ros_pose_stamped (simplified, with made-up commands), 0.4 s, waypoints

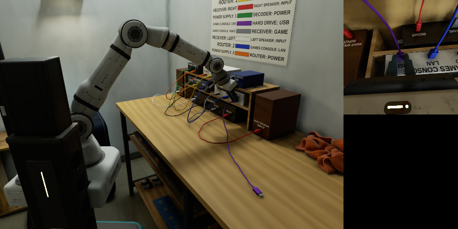R 349 -658 142, 29 -51 -81, 87 49 0, 15. Base. Camera -763 -423 491, 93 6 -36, 5 -100 -3
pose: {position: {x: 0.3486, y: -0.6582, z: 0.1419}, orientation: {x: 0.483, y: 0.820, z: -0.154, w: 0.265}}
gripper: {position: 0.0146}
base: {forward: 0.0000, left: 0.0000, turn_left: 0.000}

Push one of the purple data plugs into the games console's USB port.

pose: {position: {x: 0.3484, y: -0.6576, z: 0.1418}, orientation: {x: 0.484, y: 0.821, z: -0.154, w: 0.262}}
gripper: {position: 0.0296}
